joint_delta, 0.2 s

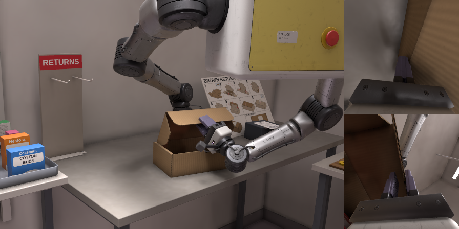R joints 30 22 -98 91 -100 -81 25, 388 0 176, 78 34 52, -53 -7 85, 20. L joints 67 8 -105 62 90 -70 -29, 517 19 80, -22 -2 -97, -97 -11 23, 0. Torso joints 470. Base. Camera -763 542 496, 91 -34 -23, -34 -94 4

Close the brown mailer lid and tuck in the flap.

R481515521552595551466514 L504507492527477516528500 B500500500
